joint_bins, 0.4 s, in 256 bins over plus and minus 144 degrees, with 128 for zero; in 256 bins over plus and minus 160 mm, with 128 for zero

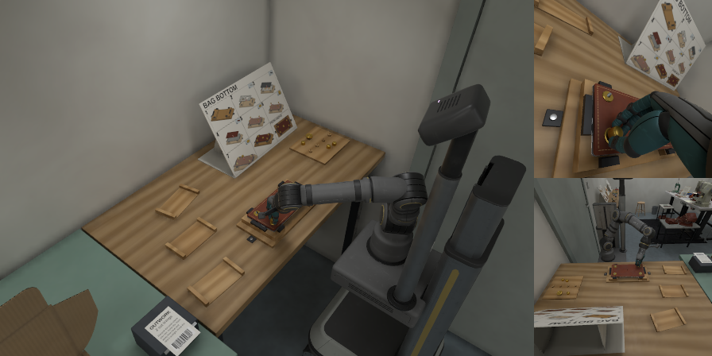R joints 60 -29 100 96 -8 72 83, 359 272 60, 1 1 -100, 79 -62 0, 9, tips 12 28 104, 20 50 106, 5 49 105. Torso joints 343. Base. Camera -178 1008 1006, 46 -60 -65, -79 -62 1

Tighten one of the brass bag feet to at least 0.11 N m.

137 121 130 118 135 141 138 0 128 128 128 128 128 128 128 128 128 128 128 128 128
